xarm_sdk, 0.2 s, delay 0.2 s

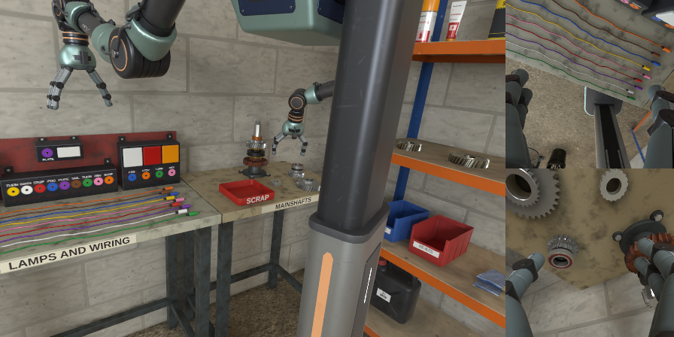R 342 -518 139, 23 -23 -95, 78 63 4, 102, tips 0 -60 146, 12 59 147, -12 59 147. L 607 186 340, 0 0 -100, 0 -100 0, 126, tips 0 75 145, 12 -74 147, -12 -74 147. Base. Camera -283 598 449, 56 -77 -30, -80 -60 6
right.set_servo_cartesian([341.6, -517.9, 138.8, 177.8, 18.7, 128.2])
right.set_gripper_position(690)
right.move_thumb(0.0, -60.2, 145.6)
right.move_index(11.5, 59.5, 146.8)
right.move_middle(-11.5, 59.1, 147.1)
left.set_servo_cartesian([606.6, 186.1, 339.7, -179.9, 0.1, 0.0])
left.set_gripper_position(850)
left.move_thumb(0.0, 75.1, 145.4)
left.move_index(11.5, -74.1, 146.5)
left.move_middle(-11.5, -74.1, 146.5)
base.move(0.0, 0.0, 0.0)

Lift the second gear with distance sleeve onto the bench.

right.set_servo_cartesian([411.7, -486.2, 194.7, 177.9, 19.3, 143.0])
right.set_gripper_position(694)
right.move_thumb(0.0, -60.5, 145.5)
right.move_index(11.5, 59.9, 146.7)
right.move_middle(-11.5, 59.5, 147.0)
left.set_servo_cartesian([606.9, 185.8, 339.7, -180.0, 0.1, 0.0])
